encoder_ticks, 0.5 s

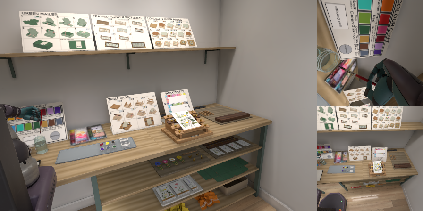R joints -37 43 -24 85 -67 49 45, 658 20 222, 2 -86 -51, 100 2 0, 0, tips 18 36 106, 19 53 108, 6 44 68, -10 41 61, -21 40 55. Torso joints 691. Base. Camera -597 -272 580, 89 -36 -27, -38 -92 -4
1628,2543,1780,3014,1285,2605,2563,0,18,36,106,19,53,108,6,44,68,-10,41,61,-21,40,55,691,0,0,2048

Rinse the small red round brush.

1628,2542,1779,3016,1284,2603,2564,0,18,38,105,20,50,106,6,44,68,-10,41,61,-21,40,55,691,0,0,2048
